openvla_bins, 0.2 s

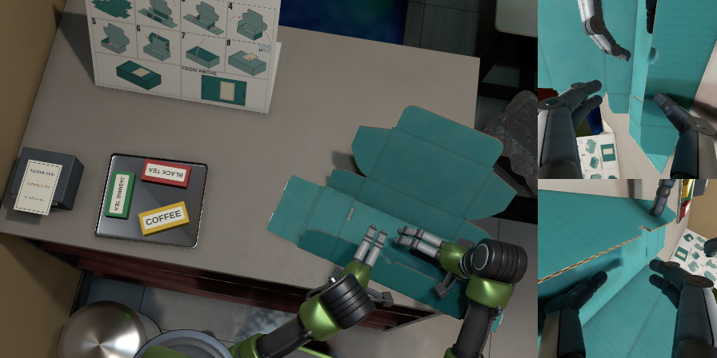R 302 142 1339, -70 -19 69, -53 -50 -68, 58, tips 0 -37 145, 12 38 147, -12 38 147. L 207 141 1289, 40 -54 74, -27 70 66, 72, tips 0 46 146, 12 -43 146, -12 -43 146. Base. Camera 1365, 0 -29 -96

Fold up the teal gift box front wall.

128 128 128 128 128 128 186 128 128 128 128 128 128 128 128 128 121 143 120 128 128 128 151 128 128 128 128 128 128 128 128 128 128 128 128
